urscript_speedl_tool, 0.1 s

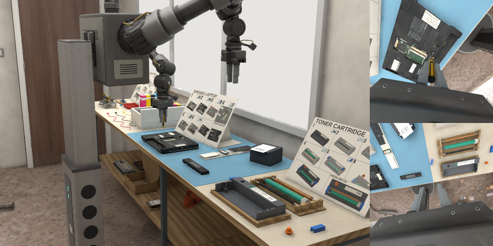R 195 216 1611, 0 100 0, 48 0 -88, 30. L -117 501 2095, 0 100 0, -72 0 -69, 14. Base. Camera 1457, 0 24 97, 100 0 0

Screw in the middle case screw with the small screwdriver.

speedl(in_tool([0.000, 0.000, 0.000, 0.00, 0.00, 0.00]), a=5) # right
rq_move(186) # right
speedl(in_tool([0.005, 0.001, -0.001, 0.00, -0.01, -2.14]), a=5) # left
rq_move(255) # left
set_base([0.000, 0.000, 0.00])
